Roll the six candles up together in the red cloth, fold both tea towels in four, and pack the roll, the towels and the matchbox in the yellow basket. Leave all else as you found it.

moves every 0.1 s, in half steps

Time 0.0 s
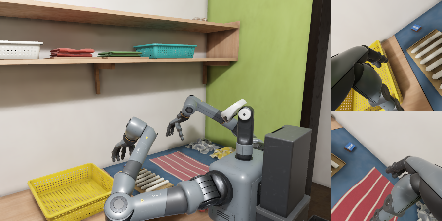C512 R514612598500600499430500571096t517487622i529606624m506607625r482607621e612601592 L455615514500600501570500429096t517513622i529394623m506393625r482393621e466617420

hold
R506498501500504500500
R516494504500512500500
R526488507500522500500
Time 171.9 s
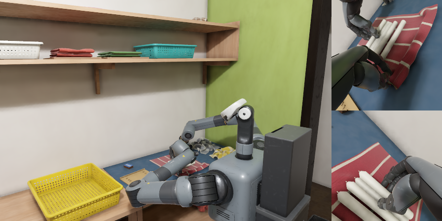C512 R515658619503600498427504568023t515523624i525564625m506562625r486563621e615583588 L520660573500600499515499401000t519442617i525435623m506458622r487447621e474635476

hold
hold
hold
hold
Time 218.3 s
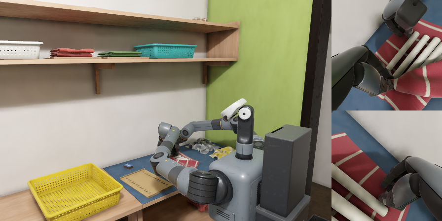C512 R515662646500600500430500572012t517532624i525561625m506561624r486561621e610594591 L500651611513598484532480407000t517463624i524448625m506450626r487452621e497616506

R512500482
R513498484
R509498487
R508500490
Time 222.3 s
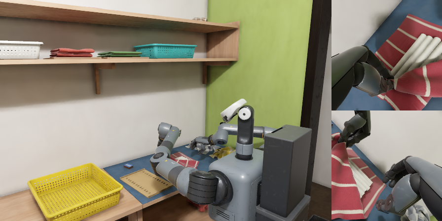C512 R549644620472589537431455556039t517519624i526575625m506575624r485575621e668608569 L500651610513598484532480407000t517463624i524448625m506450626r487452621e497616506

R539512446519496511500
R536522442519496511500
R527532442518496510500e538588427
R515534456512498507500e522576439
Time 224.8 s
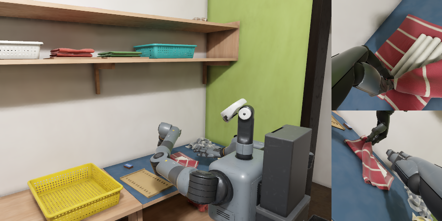C512 R563655596471588538430453554028t558603574i533642596m506653601r478644597e681629549 L500651611513598484532480407000t517463624i524448625m506450626r487452621e497616506

R521506475482502488500e505358516
R514508462478502486500e497368514
R513510459478504486500e485412510
R512510461477504483500e485448510
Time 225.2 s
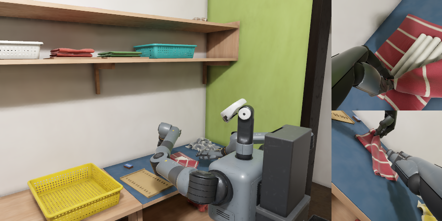C512 R567657588482595525427470562028t558603574i533642596m506653601r478644597e681604551 L500651610513598484532480407000t517463624i524448625m506450626r487452621e497616506

R510512462477506483500e484464516
R503514461480508482500e473470528
R498518458481508480500
R497522455481508480500
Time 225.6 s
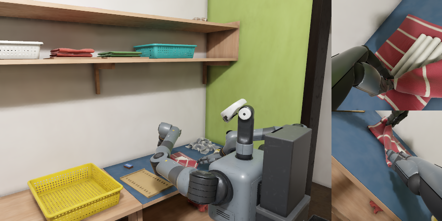C512 R568661578496599510428491569028t558603574i533642596m506653601r478644597e676597557 L500651611513598484532481407000t517463624i524448625m506450626r487452621e497616506

R499526461485506482500
R499528477491504488500e472492530
R499524490e483500518
R499512497
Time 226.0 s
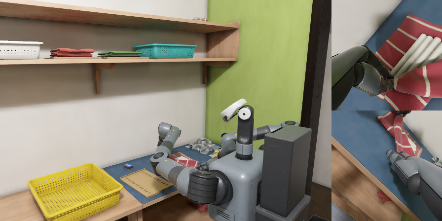C512 R568666573504600504430500571028t558603574i533642596m506653601r478644597e670594564 L500651611513598484532481407000t517463624i524448625m506450626r487452621e497616506

hold
R500500500
hold
hold
R500502500
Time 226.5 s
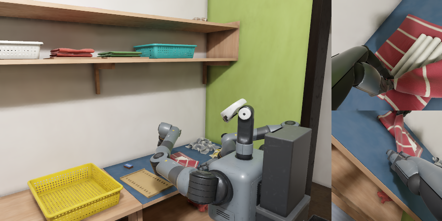C512 R568666573504600504430500571028t558603574i533642596m506653601r478644597e669594564 L500651611513598484532480407000t517463624i524448625m506450626r487452621e497616506

R500506500
R500506500
R500504500
R500504500
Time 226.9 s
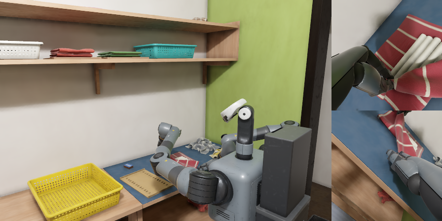C512 R568668573504600504430500571028t558603574i533642596m506653601r478644597e669594564 L500651611513598484532480407000t517463624i524448625m506450626r487452621e497616506

R498506499
R498506499e497508505
R500504500e501508503
hold
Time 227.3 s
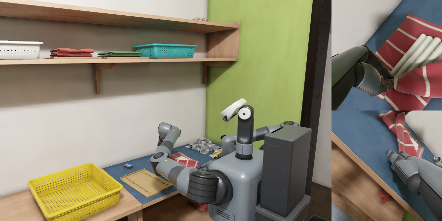C512 R568669573504600504430500571028t558603574i533642596m506653601r478644597e669595565 L500651611513598484532480407000t517463624i524448625m506450626r487452621e497616506

hold
hold
R495500504
R492498511
R488496518
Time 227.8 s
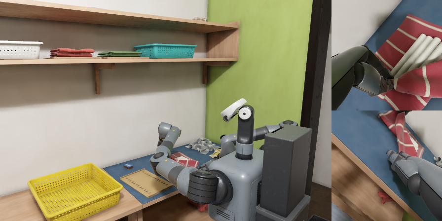C512 R567669574504600504430500571028t558603574i533642596m506653601r478644597e668594565 L500651611513598484532481407000t517463624i524448625m506450626r487452621e497616506

R484494521e484496512
R483496523e483496514
R482496524
R484498525
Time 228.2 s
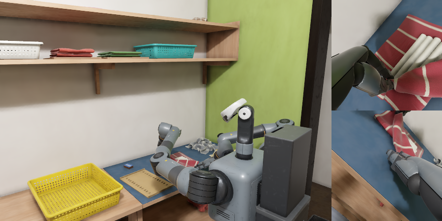C512 R563668579504600504430500571028t558603574i533642596m506653601r478644597e664592568 L500651611513598484532481407000t517463624i524448625m506450626r487452621e497616506

R485498524
R488498518
R491500513
R493500508500502500500
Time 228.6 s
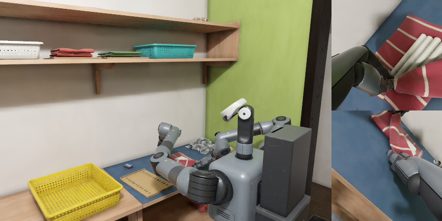C512 R561668583504600504430500571028t558603574i533642596m506653601r478644597e660589570 L500651611513598484532481407000t517463624i524448625m506450626r487452621e497616506

hold
hold
hold
R505498496499500502500 L505494496
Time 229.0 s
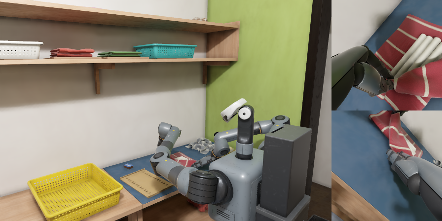C512 R560668584504600504430500572028t558603574i533642596m506653601r478644597e659588570 L500651611513598484532481407000t517463624i524448625m506450626r487452621e497616506

R507498492 L508488490502500501500
R508498486496498503500 L510482485504500505500
R508496482 L515478481504500505500
R506496481498500504500 L517478477504500505500
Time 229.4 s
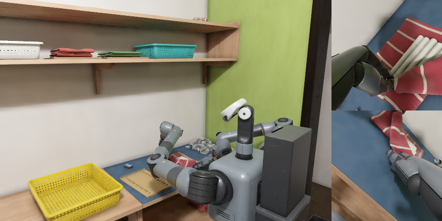C512 R562667581502600502430500571028t558603574i533642596m506653601r478644597e663592569 L502647608510599486533484407000t517463624i524448625m506450626r487452621e493617503

R504498480 L518480476505500503500e472500480
R503498479497500501500 L518482476505500503500
R503498479497500501500 L518482476505500503500
R502500480 L518482476504500505500
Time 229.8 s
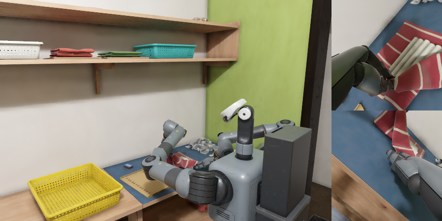C512 R562667577500600500430500571028t558603574i533642596m506653601r478644597e665594567 L506643603507599491533489406000t517463624i524448625m506450626r487452621e487617499

R500500479 L521484475504500505500
R498500478 L521486475505500503500
R496500477 L519488474505502503500
R496500482 L514490478
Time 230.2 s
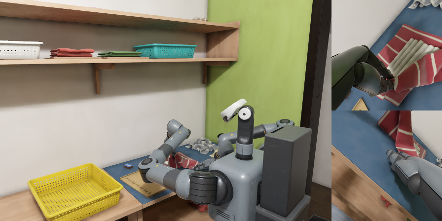C512 R562667572500600500430500571028t558603574i533642596m506653601r478644597e664593568 L510640597504600495533494406000t517463624i524448625m506450626r487452621e484619496

R497500489499500502500 L512492486502500501500
L506496494
R501500498
hold
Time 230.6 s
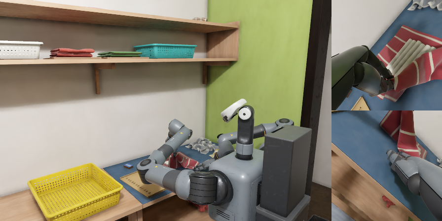C512 R562667571499600500430500571028t558603574i533642596m506653601r478644597e664592568 L511639596504600496533495406000t517463624i524448625m506450626r487452621e483619495

hold
hold
R495500493499502502500 L504500497
R489500487496504503500 L506502494501500503500
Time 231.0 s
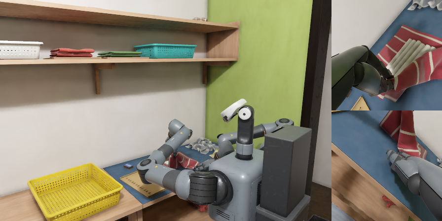C512 R561667570499600500430500572028t558603574i533642596m506653601r478644597e663592569 L512639595504600496533495406000t517463624i524448625m506450626r487452621e483619495

R482500479495504504500 L506504489
R476498473494506506500 L507504488502500501500
R474498472494508506500 L508502489
R473500474494508506500 L508502489502500501500
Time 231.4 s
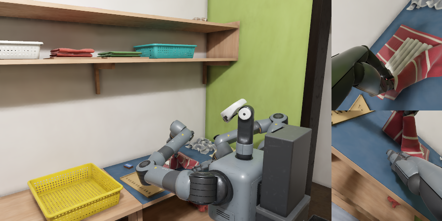C512 R557667565496600496433500575028t558603574i533642596m506653601r478644597e655584571 L513640593502600497533496406000t517463624i524448625m506450626r487452621e482620493

R471500475496508507500 L509504487
R470500476496508507500e447468510 L509504487502500501500
R469500478494506506500 L508504489502500501500
R469502478494506506500 L510504490502500501500
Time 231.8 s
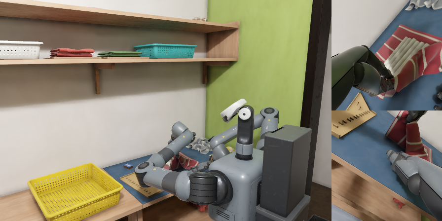C512 R550667559490599492438500579028t558603574i533642596m506653601r478644597e643577573 L515640591501600498533498406000t517463624i524448625m506450626r487452621e481622492

R468502480497508505500 L510504490502500501500
R468502483497508505500 L509502487502500501500
R474500486495506504500 L506502489501500503500
R481500489 L506502494
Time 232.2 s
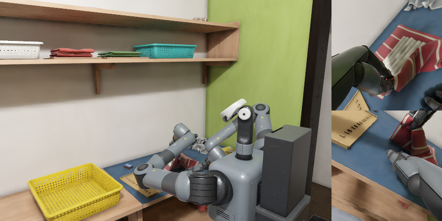C512 R543667556487599490443500582028t558603574i533642596m506653601r478644597e631572573 L517641588500600500533500406000t517462624i524448625m506450626r487452621e480623491

R491500495499502502500
L501500498
R500500500
hold
R499500502
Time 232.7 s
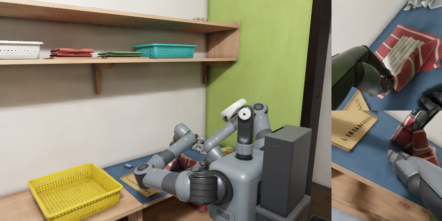C512 R542667555486598490444500583028t558603574i533642596m506653601r478644597e629571573 L517641588500600499533500406000t517462624i524448625m506450626r487452621e480623491

R497500505
R492500511
R486500517
R483502523
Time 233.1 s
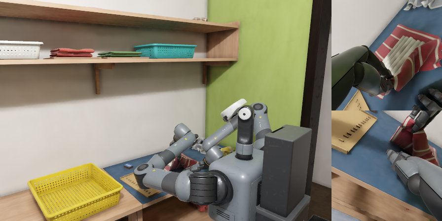C512 R540667557486598490444500583028t558603574i533642596m506653601r478644597e628571573 L517641588500600499533500406000t517462624i524448625m506450626r487452621e480623491

R486502526e497508505
R487500527e502508505
R487498527e501504503
R487500527e498504504
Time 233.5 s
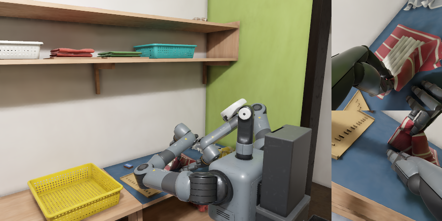C512 R537667563486598490444500583028t558603574i533642596m506653601r478644597e628572574 L517641588500600499533500406000t517462624i524448625m506450626r487452621e480623491

R489500528e501504503
R492500527e504504502
R496500523e506504501
R500500516e506504501
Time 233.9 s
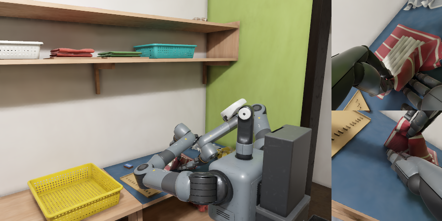C512 R535668569486598490444500583028t558603574i533642596m506653601r478644597e628573575 L517641588500600499533499406000t517462624i524448625m506450626r487452621e480623491

R500498509e504502502
hold
R500500500
hold
hold
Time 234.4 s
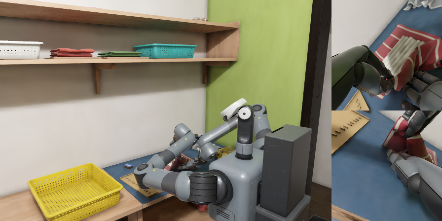C512 R535668570486598490444500583028t558603574i533642596m506653601r478644597e629573575 L517641588500600499533500406000t517462624i524448625m506450626r487452621e480623491

R505498491 L498500504
R510496482 L493498508
R518492476503498499500 L491496513499500497500
R524490472 L489496517497500496500
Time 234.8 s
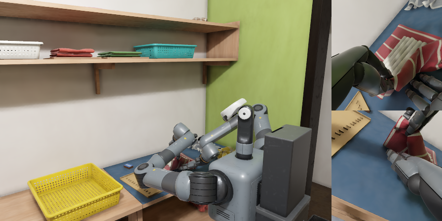C512 R536667568486598490443500582028t558603574i533642596m506653601r478644597e631573574 L516641589500600499533499406000t517462624i524448625m506450626r487452621e481622491

R531486476502496496500 L486496517
R535482485503494495500 L485496519498500499500
R535480499504492493500 L485498519496500498500
R533478511506492494500 L486502517497500496500
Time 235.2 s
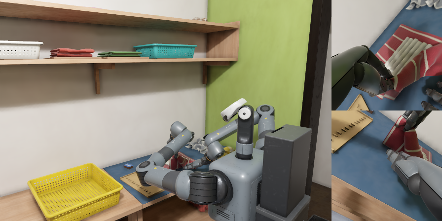C512 R544663564489599493440499580028t558603574i533642596m506653601r478644597e640575573 L513640593502600496533496406000t517463624i524448625m506450626r487452621e482621494

R531478519506492494500 L486502517
R526480523506492494500 L486502517498500499500
R522480530506492494500 L487504520496500498500
R520480534505492496500 L485506519496500498500
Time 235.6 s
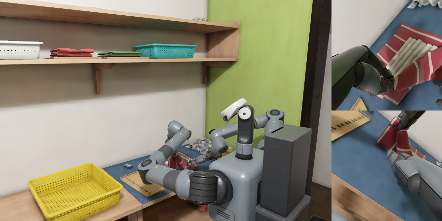C512 R550659568493600496436499576028t558603574i533642596m506653601r478644597e652581571 L510641597504600495533494406000t517463624i524448625m506450626r487452621e484620496

R516482536504494497500 L486506517496500498500
R514482537505494498500 L487506516496500498500
R512482536505494498500 L486506517497500496500
R512482536505494498500 L486508517
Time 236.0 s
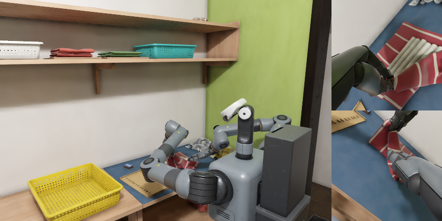C512 R554654577495600500431497572028t558603574i533642596m506653601r478644597e660588569 L507643601506599492533490406000t517463624i524448625m506450626r487452621e487619498

R512482536505494498500 L486508517496500498500
R512482536505494498500 L487508516
R511486529 L491506513498500499500
R507490520503498499500 L492504510
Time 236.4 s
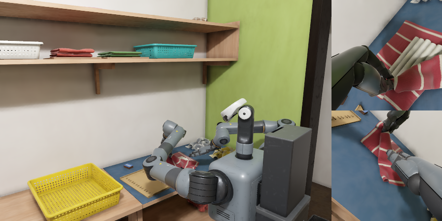C512 R556651584496600503428495569028t558603574i533642596m506653601r478644597e665593568 L504644604508599490532488406000t517463624i524448625m506450626r487452621e489618500

R504494509
L499500502
hold
L500500500498500499500
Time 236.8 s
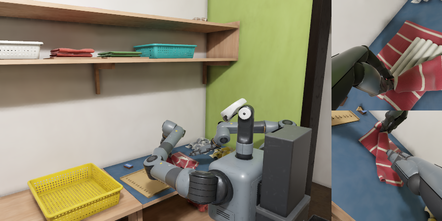C512 R557650586496600504428495569028t558603574i533642596m506653601r478644597e666594567 L504645606508599490532488406000t517463624i524448625m506450626r487452621e490617501

hold
hold
Ri500500501
Rt511492504i499496505m500498502
Rt523468520i498486515m500487511r501494506
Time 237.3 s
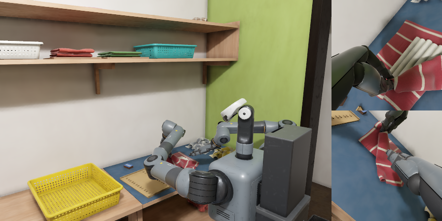C512 R557650586496600504428495569029t560602575i533642598m506653602r478644597e666594567 L504645605508599489532487406000t517463624i524448625m506450626r487452621e490617501

Rt514438538i497477520m500476518r502483515
Rt479416544i497470520m500464518r502477518
Rt440416530m500469512r503473516
Rt449444511i499487506m500480505r502480510
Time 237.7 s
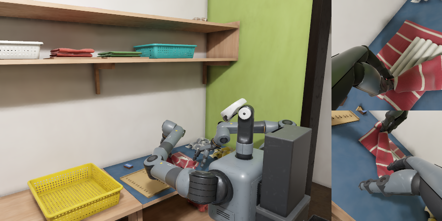C512 R557650586496600504428495569080t552517624i530611621m506616623r481620616e666594567 L504645605508599489532487406000t517463624i524448625m506450626r487452621e490617501

Rt467470498r501487505
Rt487488497
Rm500499500
hold
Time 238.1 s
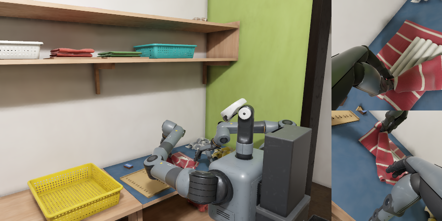C512 R557650586496600504428495569096t518487622i529606623m506608624r482607621e666594567 L504645605508599489532487406000t517463624i524448625m506450626r487452621e490617501

Rt499502501i499495502m500498500r500498500
R496500503t500508502i499488502m500492500r501493500
R493500508t500512501i498484501m500487500r501488500
R492500511t500513501m500488500r501488500
